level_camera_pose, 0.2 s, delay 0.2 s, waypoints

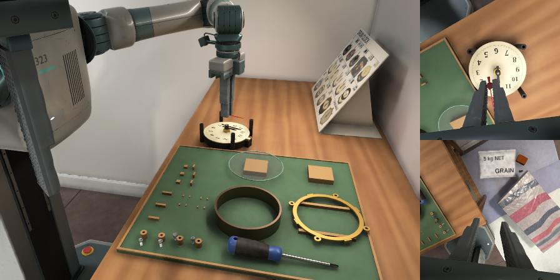R -156 161 213, 0 100 1, -73 1 -68, 40. L 48 402 909, 0 100 -1, 51 1 86, 11. Base. Camera 508, 0 48 88, 100 0 0
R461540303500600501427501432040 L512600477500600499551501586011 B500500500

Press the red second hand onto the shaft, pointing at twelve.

L513605481500600501556500583000
